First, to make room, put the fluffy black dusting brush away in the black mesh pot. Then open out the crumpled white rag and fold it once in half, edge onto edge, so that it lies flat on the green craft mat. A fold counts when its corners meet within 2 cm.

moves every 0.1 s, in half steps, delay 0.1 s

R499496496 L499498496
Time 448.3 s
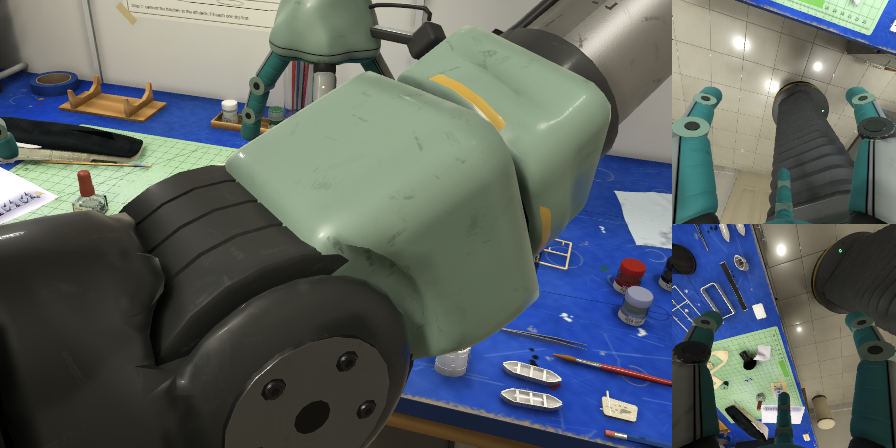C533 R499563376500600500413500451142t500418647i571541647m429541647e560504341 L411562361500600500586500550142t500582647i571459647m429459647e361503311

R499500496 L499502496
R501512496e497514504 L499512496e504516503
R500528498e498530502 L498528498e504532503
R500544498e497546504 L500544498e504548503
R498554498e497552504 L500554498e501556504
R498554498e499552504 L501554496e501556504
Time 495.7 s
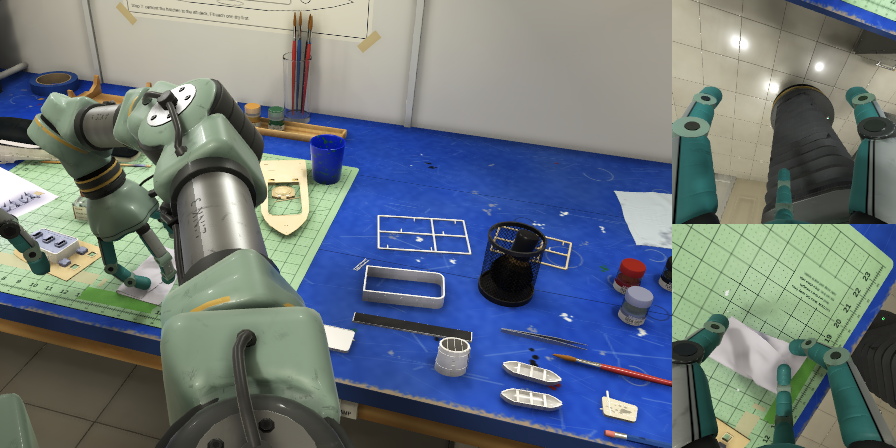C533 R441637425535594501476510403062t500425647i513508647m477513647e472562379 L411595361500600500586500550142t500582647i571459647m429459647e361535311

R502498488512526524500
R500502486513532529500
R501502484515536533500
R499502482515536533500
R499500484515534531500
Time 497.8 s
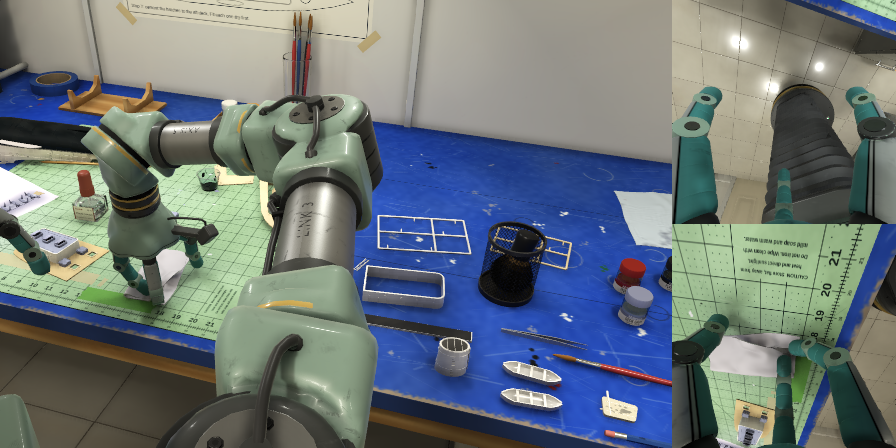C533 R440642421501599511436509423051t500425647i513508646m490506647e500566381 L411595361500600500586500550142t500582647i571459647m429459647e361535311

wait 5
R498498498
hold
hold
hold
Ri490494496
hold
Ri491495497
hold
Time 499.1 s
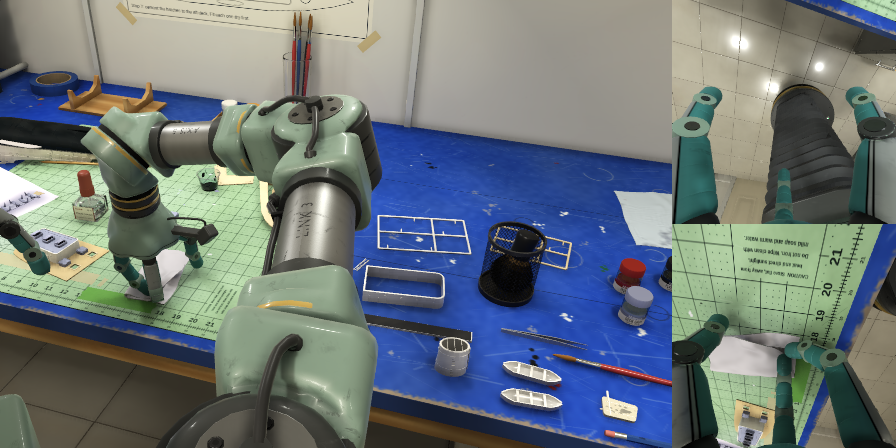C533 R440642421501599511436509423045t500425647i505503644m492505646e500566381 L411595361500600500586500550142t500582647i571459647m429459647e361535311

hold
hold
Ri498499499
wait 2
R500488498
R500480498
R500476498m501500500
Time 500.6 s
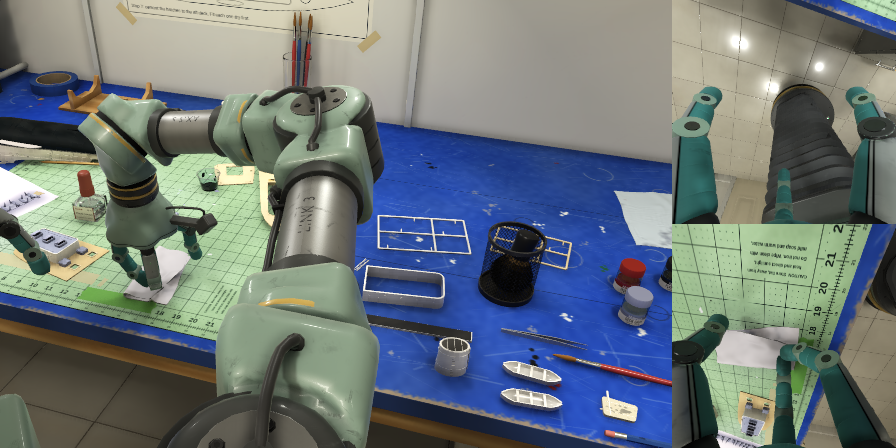C533 R440638421501599511436509423044t500425647i504502643m490505647e501564381 L411595361500600500586500550142t500582647i571459647m429459647e361535311

Ri510506502
Ri512507502
Ri513507502
hold
hold
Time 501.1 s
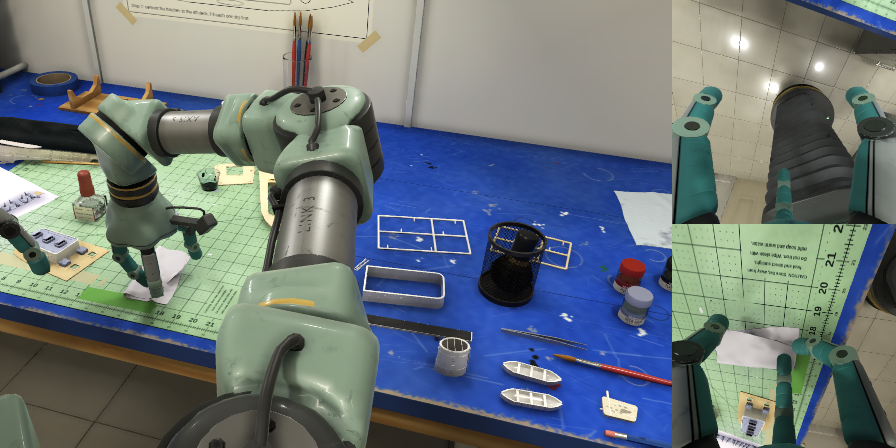C533 R440638421501599511436509423057t500425647i521512646m491505647e501564381 L411595361500600500586500550142t500582647i571459647m429459647e361535311

hold
Ri501501500
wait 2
R500496500500496500500
R499496504500490498500
R498496510501480496500
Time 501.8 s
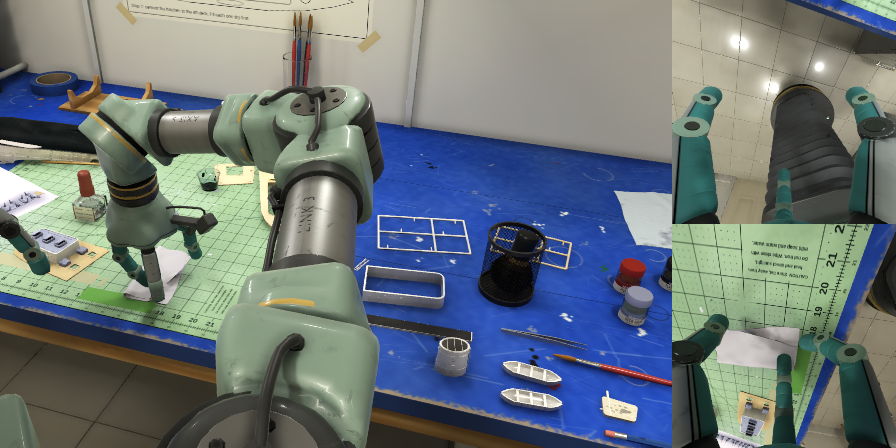C533 R440638421501599511438509422060t500425647i525514646m491505647e500564381 L411595361500600500586500550142t500582647i571459647m429459647e361535311

R500496514501470494500
R499496518499458492500
R500496522500450490500
R498496524500446490500
R500496524500448490500
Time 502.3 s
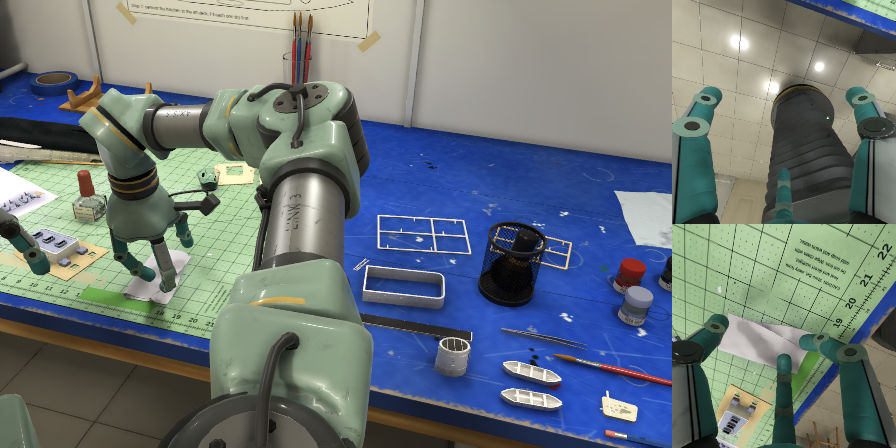C533 R440638426504599511467512406060t500425647i525514646m491505647e496563381 L411595361500600500586500550142t500582647i571459647m429459647e361535311

R499496520499454492500
R499498516501464492500
R500504510501476496500
R499512504500486498500
R500518500
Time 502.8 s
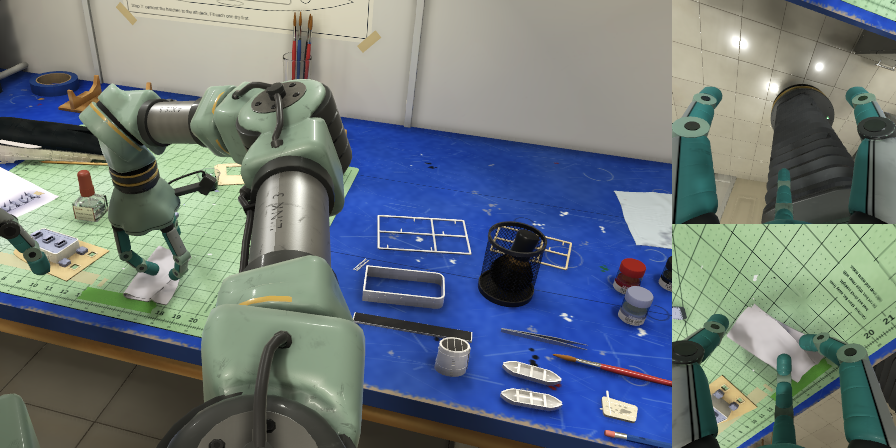C533 R440639430505599512494512401060t500425647i525514646m491505647e492564382 L411595361500600500586500550142t500582647i571459647m429459647e361535311

R498518498
hold
hold
hold
R501498496i491495500
Ri492495502
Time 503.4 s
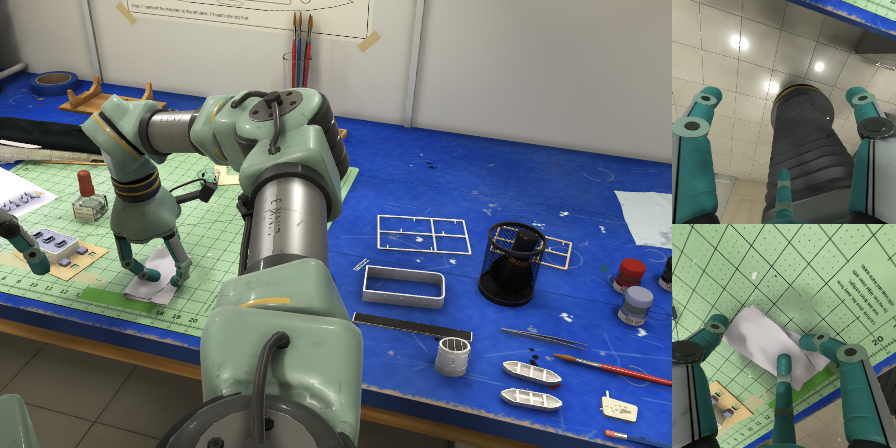C533 R440641430505599512494512401058t500425647i523513647m492505647e492565382 L411595361500600500586500550142t500582647i571459647m429459647e361535311

Ri492495501
Ri490494499
Ri490494499
Ri491495498
Ri497499499
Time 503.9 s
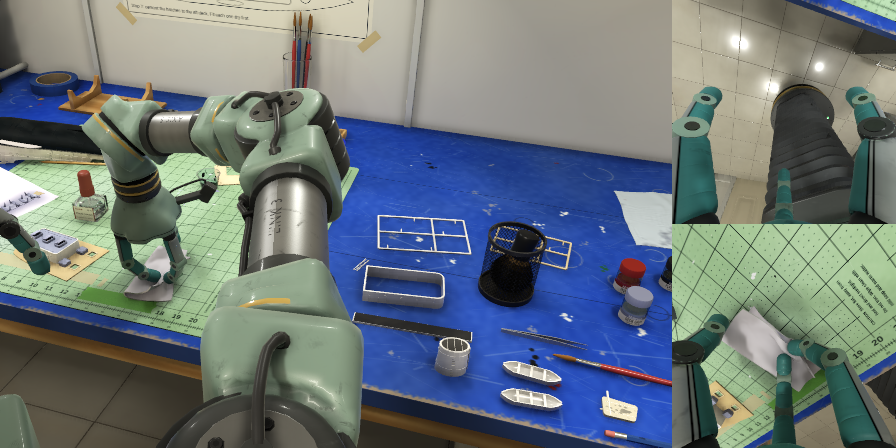C533 R440642430505599512494512401047t500425647i509505647m492505647e492565382 L411595361500600500586500550142t500582647i571459647m429459647e361535311

Ri500501500
Ri502501500
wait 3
R500496498501500496500
R498496498499500492500
R496496497499500484500
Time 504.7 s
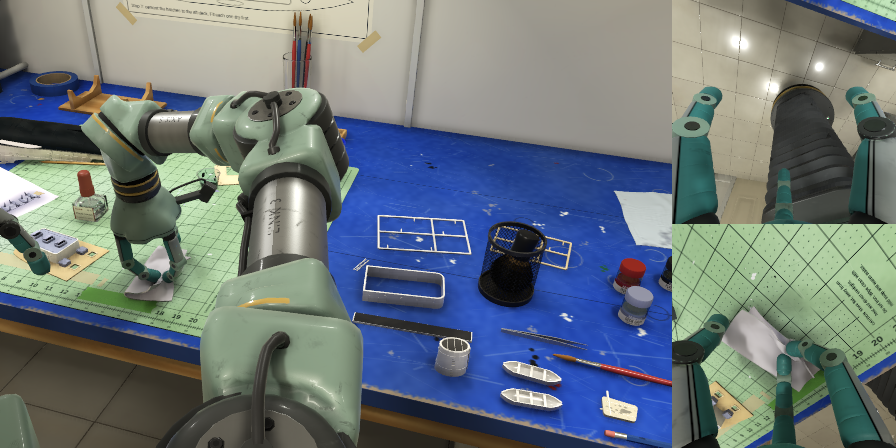C533 R440641430507599512495512401048t500425647i510506646m492505647e490565382 L411595361500600500586500550142t500582647i571459647m429459647e361535311

R496496497498500479500
R494496497496498475500
R496496497496500475500
R496496497498500479500
R497496495498500486500
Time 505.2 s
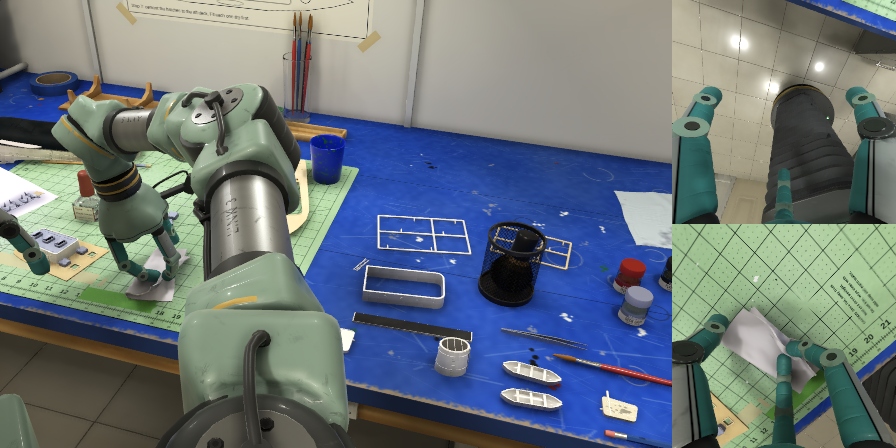C533 R440641430524597509497510401048t500425647i510506646m492505647e477565380 L411595361500600500586500550142t500582647i571459647m429459647e361535311

hold
hold
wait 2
Ri503502500
hold
hold
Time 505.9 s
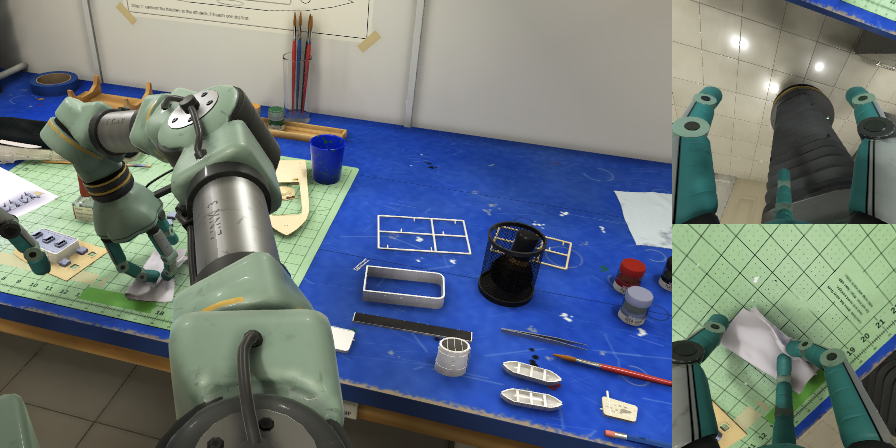C533 R440641430527596509497510401049t500425647i511506646m492505647e475565380 L411595361500600500586500550142t500582647i571459647m429459647e361535311

hold
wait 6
Ri491495498m509495494
Ri485491492m510494493
Rm508495493
Ri489495493
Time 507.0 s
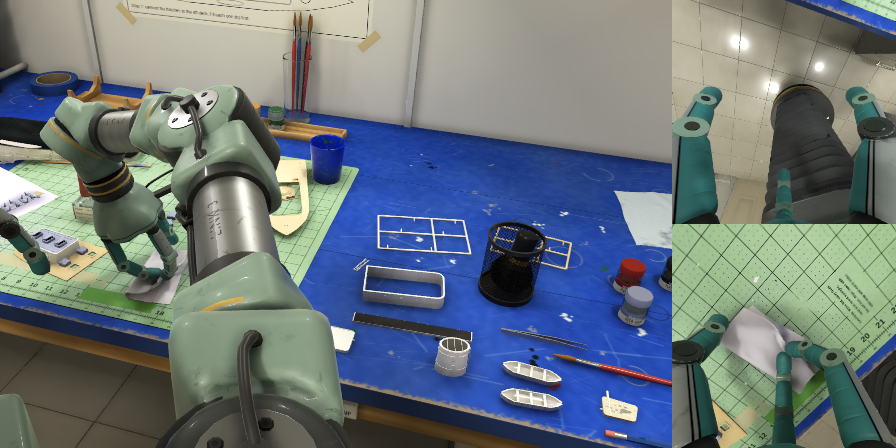C533 R440641430527596509497510401044t500425647i509504645m495501644e475565380 L411595361500600500586500550142t500582647i571459647m429459647e361535311

hold
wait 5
R503490496
R503482496
R503474496
R503470496
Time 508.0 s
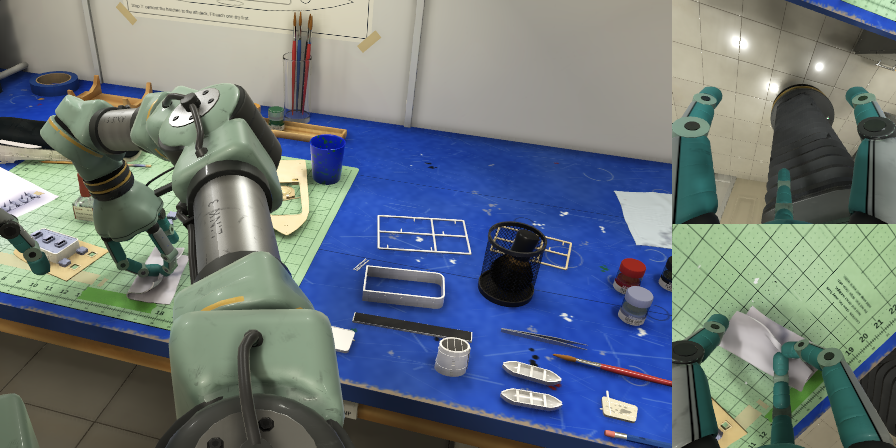C533 R440639430527596509497510401043t500425647i507501644m494499642e475564380 L411595361500600500586500550142t500582647i571459647m429459647e361535311

R503470496
R503474496
R501484496
hold
hold
